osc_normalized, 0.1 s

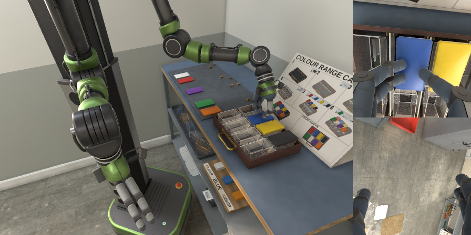R 294 -427 174, 46 -31 -83, 69 -47 56, 126, tips 0 -75 146, 12 74 147, -12 74 147. L 577 150 93, 0 0 -100, 60 -80 0, 18, tips 0 18 145, 12 -17 147, -12 -17 146. Base. Camera 513 -628 643, -31 73 -60, 94 33 -9

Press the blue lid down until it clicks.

[0.000, 0.000, 0.000, 0.000, 0.000, 0.000, -1.00, 0.000, 0.000, 0.000, 0.000, 0.000, 0.000, 0.000, 0.000, 0.000, -0.001, 0.001, -0.041, 0.000, 0.000, 0.000, 0.71, 0.000, 0.000, 0.000, 0.000, 0.000, 0.000, 0.000, 0.000, 0.000, 0.000, 0.000, 0.000]
